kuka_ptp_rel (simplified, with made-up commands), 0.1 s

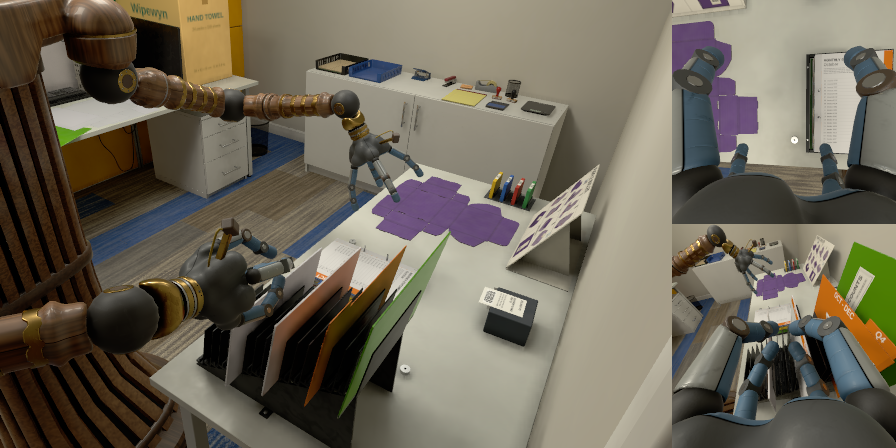R joints 64 85 -97 112 -34 29 -103, 685 -76 401, 24 93 -29, 48 -37 -79, 28, tips 0 -24 179, 24 0 179, 0 24 179, -24 0 179. L joints 84 67 -79 101 62 -72 133, 720 608 238, 54 0 -84, 44 -86 28, 195, tips 0 110 179, 110 0 179, 0 -110 179, -110 0 179. Torso joints 349. Base. Camera 988 -654 896, -27 81 -53, 93 35 6

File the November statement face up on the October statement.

R: PTP_REL {A1 0.13, A2 -0.12, A3 0.79, A4 -2.75, A5 -0.95, A6 5.08, A7 -3.09}
R: GRIP(27.5)
